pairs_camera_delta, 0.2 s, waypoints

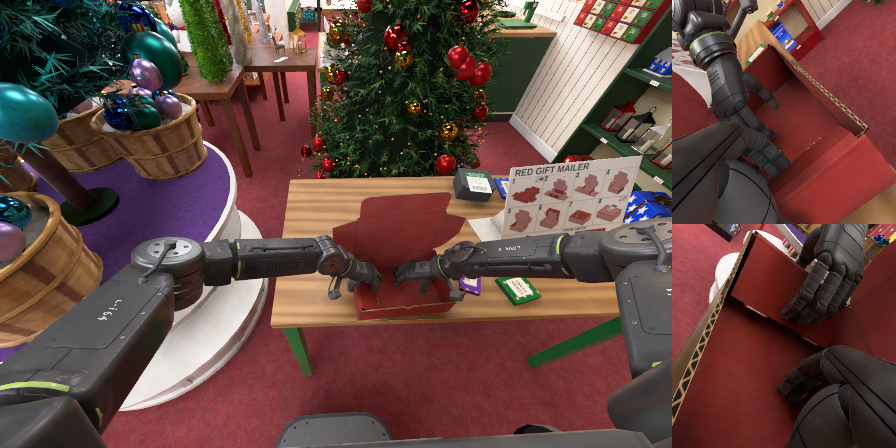R 215 185 737, -1 66 75, -95 -25 21, 52, tips 12 5 104, 18 70 105, 4 70 105, -11 73 102, -23 74 92. L 74 179 703, 0 64 77, -99 12 -10, 51, tips 13 -9 105, 18 -72 105, 4 -73 105, -10 -69 102, -23 -71 92. Base. Head -3 49. Camera 689, 0 -66 -75

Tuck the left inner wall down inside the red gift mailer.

R: position x=+1 y=+9 z=+8 rotation rx=+0.0 ry=-0.4 rz=+0.1 grip=-1 thumb thumb_x=+1 thumb_y=+2 thumb_z=+1 index index_x=+0 index_y=+1 index_z=+1 middle middle_x=+0 middle_y=+0 middle_z=+0 ring ring_x=+0 ring_y=+0 ring_z=+0 little little_x=+0 little_y=-1 little_z=+0 | L: position x=-4 y=+3 z=+10 rotation rx=+0.0 ry=-0.2 rz=+0.1 grip=-4 thumb thumb_x=+0 thumb_y=-4 thumb_z=+0 index index_x=+0 index_y=+0 index_z=+0 middle middle_x=-1 middle_y=+0 middle_z=+0 ring ring_x=-1 ring_y=+0 ring_z=+0 little little_x=+0 little_y=+4 little_z=+0 | base forward=+0 left=+0 turn_left=+0.0
